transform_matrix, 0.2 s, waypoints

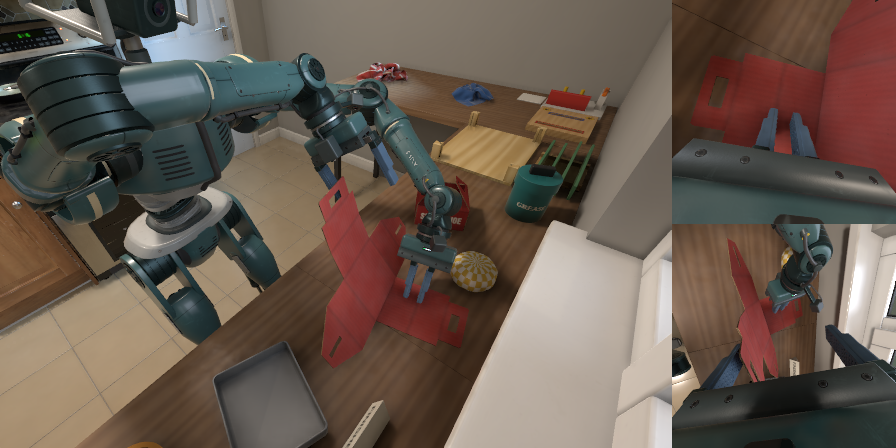R 462 85 253, 56 4 -83, 83 7 56, 110. L 594 86 17, 4 -56 -82, -100 -8 1, 19. Base. Camera 679 -354 583, -41 64 -65, 85 53 -2
right matrix: -0.081 0.826 0.557 0.462 0.997 0.069 0.043 0.085 -0.003 0.559 -0.829 0.253; gripper: 0.110
left matrix: 0.071 -0.997 0.042 0.594 -0.821 -0.082 -0.565 0.086 0.566 0.006 -0.824 0.017; gripper: 0.019
base: 0.000 0.000 0.000

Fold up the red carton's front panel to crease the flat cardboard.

right matrix: -0.079 0.805 0.588 0.505 0.997 0.067 0.041 0.088 -0.006 0.590 -0.808 0.271
left matrix: 0.079 -0.996 0.037 0.592 -0.825 -0.087 -0.559 0.086 0.560 0.014 -0.829 0.011
